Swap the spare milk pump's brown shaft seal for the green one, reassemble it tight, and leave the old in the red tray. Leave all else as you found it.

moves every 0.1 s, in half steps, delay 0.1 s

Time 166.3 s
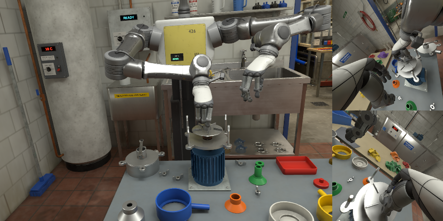C519 R532589462499600500500500400004t517537622i518567624m507547579r489544570e444532504 L574564463500600500577500564040t514478634i526422635m507421635r489457571e662502533

R496498504502378498500t501509497m500500497r500500497
R498498502502388498500t500508498i502489495m500500497r500500497e462424502
R500500504502398498500t500507498m500500497r500500497
R500498504502408498500t500507498m500500497r500501497
R498498502502422498500t500508497m500500497r500501497e541406486
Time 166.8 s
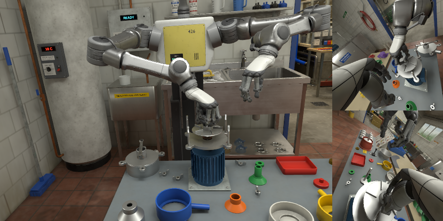C519 R532589462498600500584501446003t518538622i518567624m507547574r489544565e431515505 L573564463500600500577500564040t514477634i526422635m507421635r489457571e662503534

R498498500500432498500t500508497m500500497r500501497e535472489
R498496502500436500500t500508497m500500497e518552494
R498498504502424502500t500508498m500501498r500501498e524600496
R498498504502404502500t500508498i502489495m500501498
R499498506502386500500t500507498m500501499r499501499
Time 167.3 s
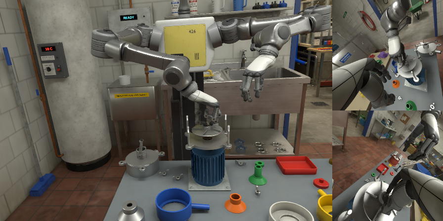C519 R532589461499600499600501508003t518538622i518567624m507547569r489545561e437514503 L574564463500600500577500564040t514477634i526422635m507421635r489457571e662503534

R501498506502378500500t500506498m500501499
R501498506500374502500t500507498r500501500e657510485
R499498506500376502500t500507498e668488494
R497498506500398504500t500507497
R496496504500444504500t500507497
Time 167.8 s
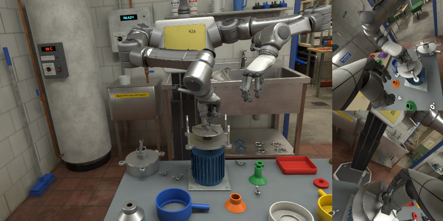C519 R533589462501600500543499590003t518538622i518567624m507549568r489547560e467521500 L574564463500600500577500564040t514477634i526422635m507421635r489457571e662502534

R494498503498480504500t500508497
R492498503t500508497
Rt500508498
Rt500508498
Rt500508498
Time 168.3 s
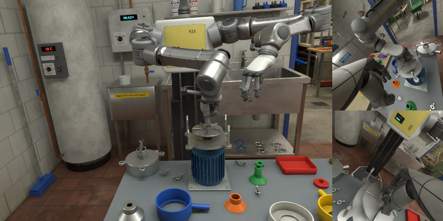C519 R533589462500600501519499598004t518538622i518566624m507549568r489547560e476521500 L573564463500600500577500564040t514477634i526422635m507421635r489457571e662502533

Rt500508497
Rt500508497
Rt500508497
Rt500508498
Rt500508498
Rt500508498
Rt500508497
Rt500508497
Rt500508497
Rt500508498
Rt500508498
Rt500508498
Rt500508497
Rt500508497
Rt500508497
Rt500508498
Rt500508498
Rt500504499i501494498
R496498502498502500500t500501500i500499500
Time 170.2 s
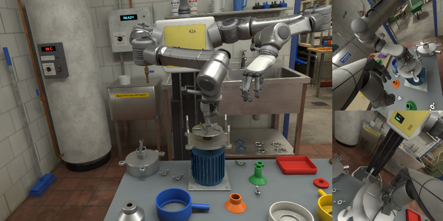C519 R533589462500600500519500598004t518538622i518566624m507549568r489547560e476521500 L574564463500600500577500564040t514477634i526422635m507421635r489457571e662502533

R496498502498504500500t500499500i500501500
R496498502500504500500
R496498502500506500500t500499499i500501499
R498498504500508500500t500499500i500501500
R498498504498530500500t500498500i500501500
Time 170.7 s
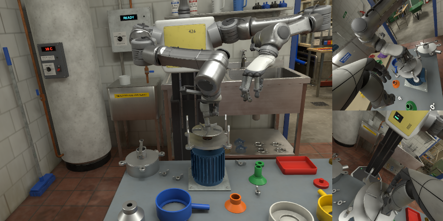C519 R532589462499600500522500598006t517536622i518568624m507549568r489547560e476521500 L573564463500600500577500564040t514477634i526422635m507421635r489457571e662502533

R496498502498574500500t500498500m500499503r500499503e419500494
R494498501498608498500m500499505r500498504
R492498501500622498500t500499500m500499505r500498504e358492510
R494498503500620496500t500499500m500499505r500499504e369478517
R496496502498612496500i500499499
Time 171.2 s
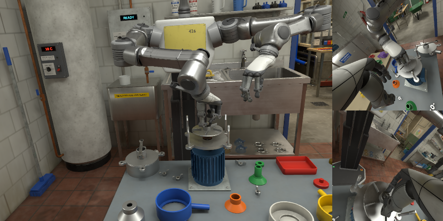C519 R532590462498600499577502563008t517534622i518570624m507548572r489545564e453520500 L573564463500600500577500564040t514477634i526422635m507421635r489457571e662502533

R498498502498604498500e431426511
R498498502498590496500i500497499
R496498502498576496500e482432506
R497498508500566496500e471500509
R497498510500566498500e457568514 Le497504494
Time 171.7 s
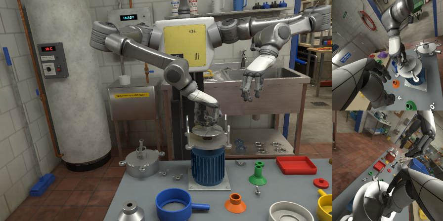C519 R532589461498600500598502483008t517534622i518568623m507547575r489545567e437503503 L574564463500600500577500564040t514477634i526422635m507421635r489457571e662502534

R497500506498580498500i500500501m500500501r500499501e461608516
R496500502498596498500
R498502502498610498500
R498500502496620500500e550574495
R500500502496624500500
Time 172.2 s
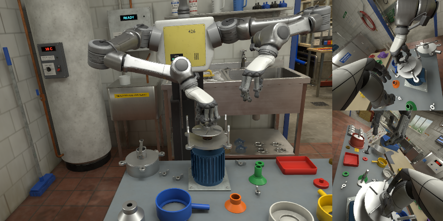C519 R531589462499600501560501420007t517534622i518567624m507547576r489544568e431523506 L573564464500600500577500564040t514477634i526422635m507421635r489457571e662503534

R500500504496624502500i499502500e599548485
R498500504498590502500
R498500504498542502500i499502500
hold
hold
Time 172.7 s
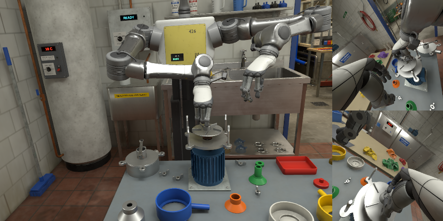C519 R532589462501600500481500402007t517534622i518568623m507547576r489544568e447534504 L574564463500600500577500564040t514477634i526422635m507421635r489457571e662503533

Rm500500504r500500504
R500500502500498502500t500503501i500497501
R500500502500496502500t501504501i501496501
R500500502500496500500t501504500i501496500
R498500504500492500500t501505500i501495500
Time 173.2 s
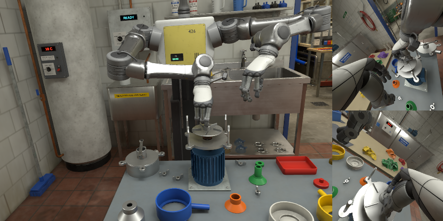C519 R531589462499600500482500402005t517536623i518567624m507546580r489544571e448533503 L574564463500600500577500564040t514477634i526422635m507421635r489457571e662503533

R498500502500482500500t500500499i500495500
R498500502502444500500i500495500e452478505
R500502502502404500500i501494499
R498502502502380500500i501494500e417454514
R496502504502376498500i500499499
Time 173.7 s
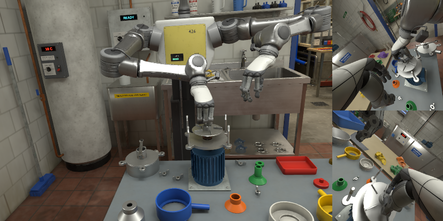C519 R532589462499600500519500402003t517536622i519563624m507547580r489544571e439529504 L574564463500600500577500564040t514477634i526422635m507421635r489457571e662503533

R496502504502386498500t501505499i501496498m500500499r500500499e458426504
R501504506502398498500t501508498i502491496m500500497r500500497
R500502504502410498500t501509497i502489495m500500496e529390485 Le498500496
R496500502502422498500t500509497i501491496r500500497
R496498500500432498500t500509498i501492497m500500497r500500497e533476489
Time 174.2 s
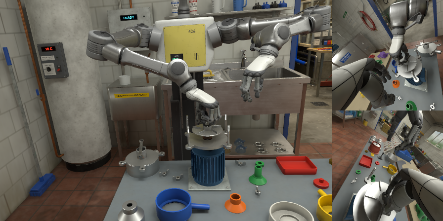C519 R532589462498600500591501459001t518537622i519562623m507547577r489544569e433509504 L574564463500600500577500564040t514477634i526422635m507421635r489457571e663503534

R498498500500434500500t500508498m500500497r500500497e516560495
R498498502502424500500t500508497m500500497r500500497e522606496
R496500502502404500500t501509497m500500497r500501497
R498500504502386500500
R500500504502378500500t500507498m500500497r500501497
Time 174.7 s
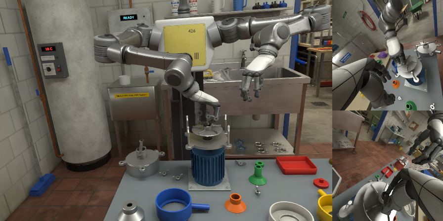C519 R532589462499600499597501525000t518538621i519563623m507547572r489544564e440518502 L573564463500600500577500564040t514477634i526422635m507421635r489457571e662502533

R500500504502374502500e655512487
R499500506502374502500e672492494
R497498506502396502500t500507497m500501498r500501498
R496498504502442502500
hold
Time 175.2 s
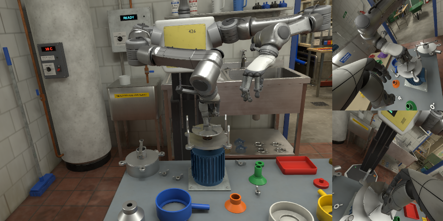C519 R533589462501600500528500596000t518538622i519562623m507547569r489545561e473521500 L574564463500600500577500564040t514478634i526422635m507421635r489457571e662502533

hold
R496498504498500502500
hold
Rt500506498i501492497m500501499r500501500
Rt500503499i501496498m500501500
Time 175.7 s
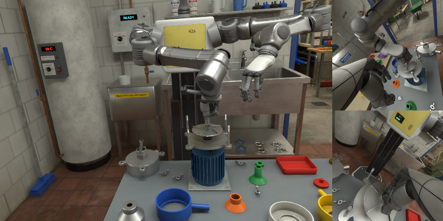C519 R532589462500600500519500598001t518538621i519562623m507548568r489546560e476521500 L573564463500600500577500564040t514478634i526422635m507421635r489457571e662502533

R498500502500502500500t500501500i500499500m500500501r500499500
R498500502500504500500t500499500i500501500m500499501r500499500
R498500502500504500500m500499500
R496500502500506500500t500499500i500501500
R496498504500508500500t500499500i500501500
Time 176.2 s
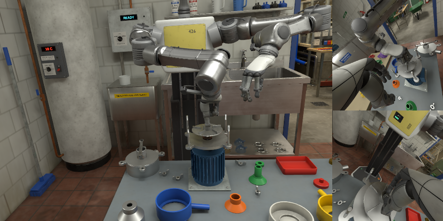C519 R532589462499600500522500598003t517536622i519564623m507548568r489546560e476521500 L574564463500600500577500564040t514477634i526422635m507421635r489457571e662502533

R496498502498530500500t500497500i500503500
R498500502498574500500i499503500e417500496
R496500502498608498500t500499500i499503500
R492498501498622498500t500501500i499503501e358488508
R494498503500620496500e373476514
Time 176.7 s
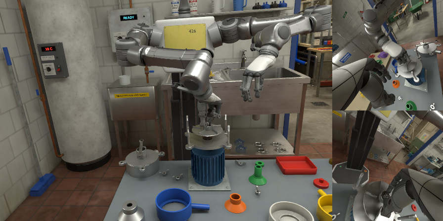C519 R532589462498600499570502571006t517534622i519566622m507548568r489546560e460520500 L574564463500600500577500564040t514478634i526422635m507421635r489457571e662502533

R496498502500612496500
R500498502498602496500e433428510
R498500502498588496500
R496498502498574496500i499502502e482434506
R497500506500566498500e471500509
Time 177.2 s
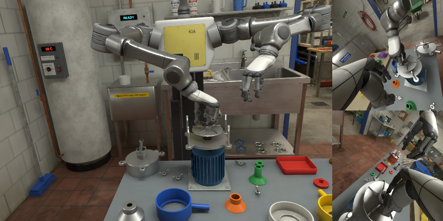C519 R532589462498600500599502489006t517535622i518567623m507548568r489546560e438506502 L574564464500600500577500564040t514477634i526422635m507421635r489457571e662502534

R497500508500568498500e457570512 Le497504494
R497502506498582498500m500500501r500500501e461612516
R496498502496596498500i500499500
R498498502496610498500i500497499
R498500502496620500500e552570493
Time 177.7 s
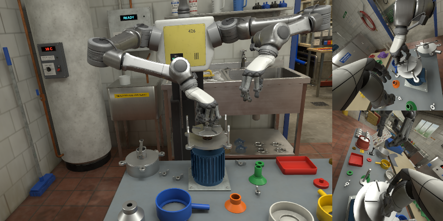C519 R531589462499600501568501427007t517535622i518569625m507548569r489546561e430519506 L573564463500600500577500564040t514477634i526422635m507421635r489457571e662502533

R500500504496624500500i500497499
R500498504496622502500
R498498504498590502500i501496498e579534490
R497498506498544502500
hold
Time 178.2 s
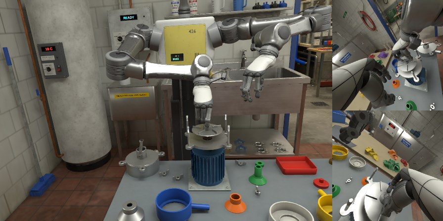C519 R532589462500600500482500402006t517535622i518567624m507548569r489546561e447533504 L574564463500600500577500564040t514477634i526422635m507421635r489457571e662503533

hold
Rt500499501i500498499m500499505r500498505
R502498502500496500500t501503501i500499500m500499511r500498511
Ri499500500
R500498502500496500500t501505500
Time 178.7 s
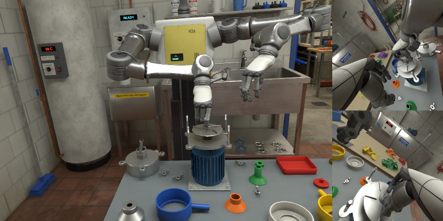C519 R532589462500600500482500402005t517536622i518568624m507546577r489544569e448533503 L574564463500600500577500564040t514477634i526422635m507421635r489457571e662502533

R496498502500494500500t500501500i500499500r500500501
R496498502500482500500t500503499i501494498m500501500r500500499
R498498500500444500500t501507497i502491496m500500497r500500497e452478505
R498498500500404500500t501509497i502489495r500500497
R496498502502380500500t501509497m500500496r500500497e415452514
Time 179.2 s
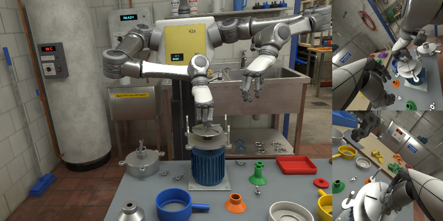C519 R532589462499600500509500400003t518538622i518568624m507547578r489544570e444531504 L574564463500600500577500564040t514477634i526422635m507421635r489457571e662503533

R496498502502378500500t501509497m500500497r500500497
R498498502502388498500t500508497i502489495m500500497r500500497e464424501
R498498502502398498500t500508497m500500497r500500497
R498498500502410498500t500508498i502489496m500500497r500501497e527386485 Le498500496
R496498498502422498500t500508498m500500497r500501497
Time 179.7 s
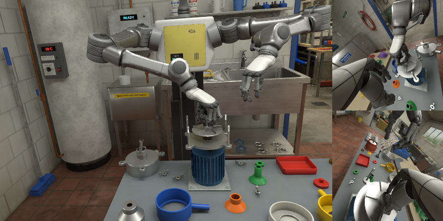C519 R532590462498600500588502453003t518538622i518568624m507547573r489544565e431514505 L574564463500600500577500564040t514477634i526422635m507421635r489457571e662503534

R498496496500432498500t500508498m500500497r500501497e535474489
R500498498500436500500t500509497m500501497r500501497e516556494
R498498502502424500500t501509497i502489495r500501498e520606496
R497498506502402500500t501509496m500501498r500501499
R499498508502386500500t500508497m500501499
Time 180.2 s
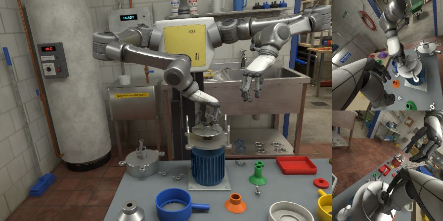C519 R532589461499600499599501516003t518539622i518568624m507548569r489546561e437513503 L573564463500600500577500564040t514477634i526422635m507421635r489457571e662502533

R501498510502378502500t500506498
R501498510502376502500t500506498i502488494e659514485
R499498508502376502500t500507498e670490496
R497498506500398502500t500508497i502489495e645486504
R495496507498444504500t500508498
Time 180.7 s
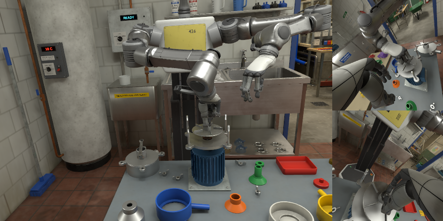C519 R533589462501600501534499594003t518539622i518567624m507548568r489546560e467521500 L574564463500600500577500564040t514477634i526422635m507421635r489457571e662502534

R492496505498482504500t500508497
Rt500509497i502491496
R494498503t501509497
Rt500509497
Rt500509497
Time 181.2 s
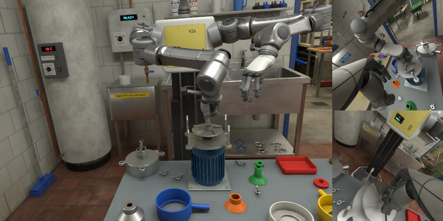C519 R533589462500600501519499598003t518538622i519566624m507548568r489546560e477520500 L573564463500600500577500564040t514477634i526422635m507421635r489457571e662502533

Rt500509497
Rt500509497
Rt500509497
Rt500509497
Rt500509497
Rt500509497
Rt500509497
Rt500509497
Rt500509497
Rt500509497
Rt500509497
Rt500509497
Rt500509497
Rt500509497
Rt500509497
Rt500509497
Rt501509497
Rt501509497
Rt501509497
R496494502t501509497
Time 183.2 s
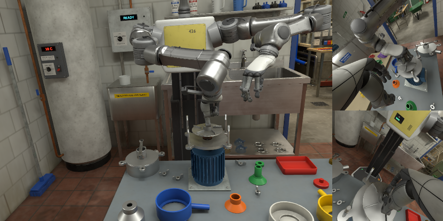C519 R533589462500600501519499598003t518538622i519566624m507548568r489546560e477520500 L574564463500600500577500564040t514477634i526422635m507421635r489457571e662502533

R496488502t501509497
R496482502t501509497
R496478504498500500500t501510497i501492497
R496482504t501509497i501492497
R496486502t500506498i500495498
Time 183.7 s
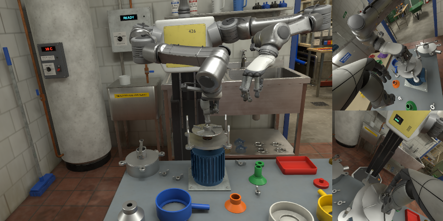C519 R533586462499600500519500598000t518540622i519564623m507548568r489546560e476519500 L573564463500600500577500564040t514477634i526422635m507421635r489457571e662502533

R498492502t500503499i500497499
Rt500503499m500500501r500500501
Rt500503499m500500502
Rt500503499
R496496504 L494498503
R494492505 L482498504
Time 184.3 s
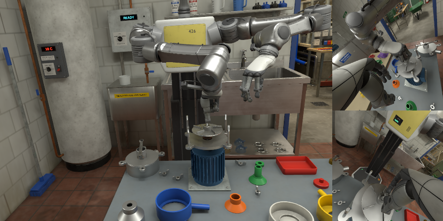C519 R533585462499600500519500598001t518539622i519565623m507548569r489546561e476518500 L574564463500600500577500564040t514477634i526422635m507421635r489457571e662502533

R492486503500502500500 L464500501500498498500
R478474496500504500500 L436502500500496498500
R459466490500508500500 L410506501500494500500
R434464482500514498500 L394512500500492500500
R414466478500518498500e433480496 L390520501498490500500
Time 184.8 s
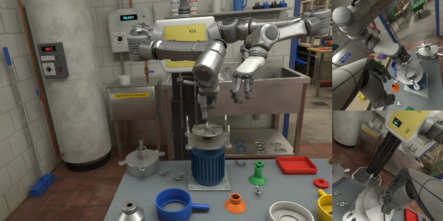C519 R529581461499600500522500598001t518539622i519565623m507548570r489546561e471516499 L562565463500600500575500566040t514478634i526422635m507421635r489457571e657507525

R403472475500520500500t500504499i501495498r500499501e432482501 L394532500498488500500
R401480473500520500500t500503499i501496498e440490502 L404544501498488500500
R407488475500518500500t500503499m500499501e448496505 L422558501500492500500
R413490476500514500500t500504499e458498506 L442568502500494500500
R434492484500510500500t500504499e474496504 L464566503498496500500
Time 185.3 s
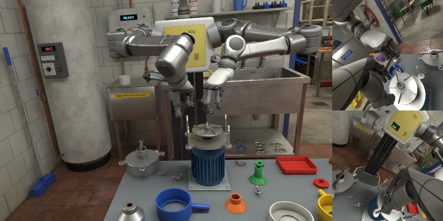C519 R506575454500600500538500592001t518539622i519564623m507548570r489545562e452512500 L537575462501600500569499573040t514478634i526422635m507421635r489457571e639522509

R457496492t500504499e492502501 L482558504
R480496498500502502500t500504499 L494544503
R492498501t500504499 L500534504
Rt500504499 L500518502
L498512502
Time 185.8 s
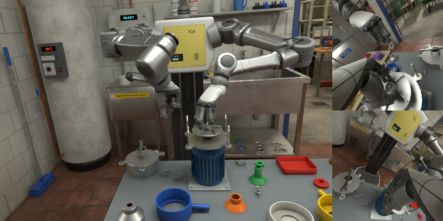C519 R496574450500600500543500590001t518539622i519564623m507548571r489545562e447511500 L532589462501600500567500574040t514478634i526422635m507421635r489457571e634533507

L498506502
hold
hold
hold
Lt500497500i500503500m500503500
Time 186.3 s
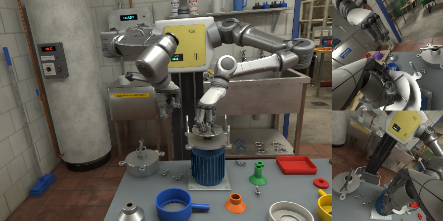C519 R496574450499600500543500591001t518539622i519564623m507548571r489545562e447511500 L532590462500600499567500574040t514478634i526422635m507421635r489457571e634535508

Lt501496500i500505500m500505500
hold
Lt500497501i500505500m500505500
Rt499504499 Lt500497501i500505500m500505500
Rt499504499 Lt501497500i500505500m500505500
Rt499504499 Lt501494500i500506500m500505500
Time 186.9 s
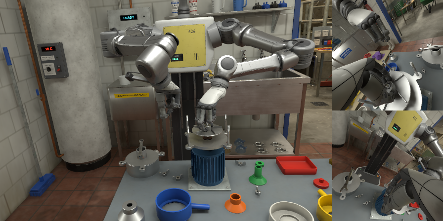C519 R496574450499600500542500591001t518539622i519564623m507548571r489545562e447511500 L532590462500600499567500574030t515474634i526427636m507427635r489457571e634535508

Rt499504499 Li500505500m500505500
Rt499504498 Lt500498500i500506500m500505500
Rt499504498 Lt501494499i499503499m500502499
Rt499504498 Lt502484496i499507498m500506497r500500498
Rt499504499 Lt503474492i498510496m500510495r500500497
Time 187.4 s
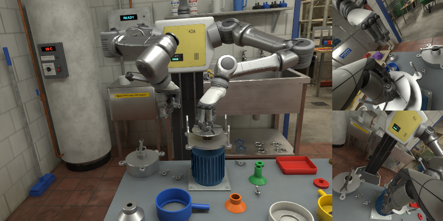C519 R496574450499600500543500591001t518539622i519564623m507548571r489545562e447511500 L532590462500600499567500574023t515472635i526432636m507432636r489457571e634535508

Rt499504499 L498498504t503472491i498512496m500511495r500500497
Rt499504499 L498490504t503473491i498514496m499513495r500500497
Rt499504499 L498474504t503474491r500500497
Rt499504499 L498456504t502474491i497515495r500500497
Rt499504499 L500440502t502474491r500499497
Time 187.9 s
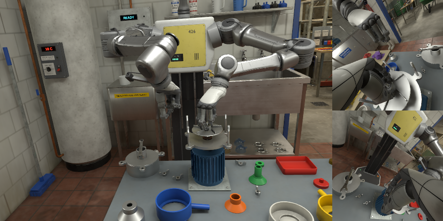C519 R496574450499600500542500591001t518539622i519564623m507548571r489545562e447511500 L532589462501600500567500574020t515469634i526432636m506433636r489456567e634534508

Rt499504499 L506430501t502474491r500499497e507450493
Rt499504499 L526424496t502474491r500499497e520440502
Rt499504498 L551428487500502500500t502474491r500499497e538434516
Rt499504498 L576448479500504500500t502474491e553442533
Rt499504498 L596472473500506500500t502474491r500499498e559456545
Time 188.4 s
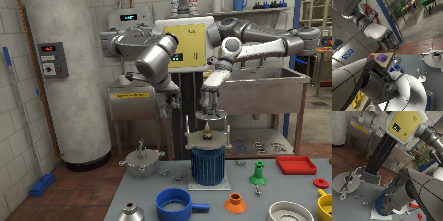C519 R495574450499600500543500591001t518539622i519564623m507548571r489545562e447511500 L537573461500600500568500574020t515469634i525432636m506433635r489455562e639521509

Rt499504499 L606498470500506500500t502474491r500499499e557470551
Rt499504499 L610516469500506500500t502474491e551474549
Rt499504499 L608530470500506500500t502474491
Rt499504499 L604540472t502474491
Rt499504499 L600544472500504498500t502474491
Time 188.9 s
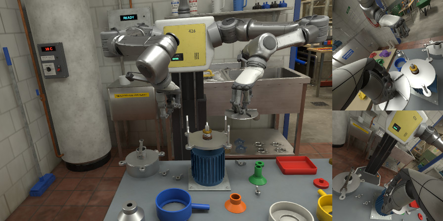C519 R496574451499600500543500591001t518539622i519564623m507548571r489545562e447511500 L564573453500600500572500570020t515469634i525432636m506433635r489454560e654512522

Rt499504499 L598552473500506498500t502474491
Rt499504499 L596558473500506498500t501474491
Rt499504499 L592562475500504500500t501474491
Rt499504499 L586568478500504500500t501474491
Rt499504498 L578576480500504498500t501474491
